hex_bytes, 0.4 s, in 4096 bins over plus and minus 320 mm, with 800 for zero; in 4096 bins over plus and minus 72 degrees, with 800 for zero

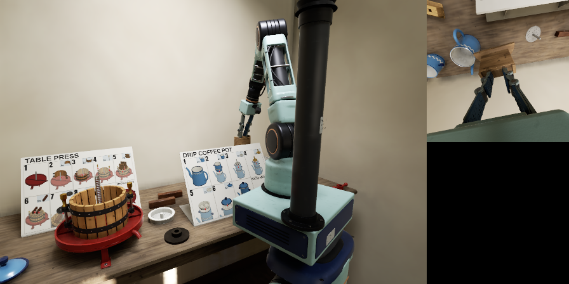R 159 180 1192, -19 93 30, -83 1 -55, 27. Base. Camera 481, 0 19 98, 100 1 0

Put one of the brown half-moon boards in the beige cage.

6BAB2D7FE8017F8813FFD800800800
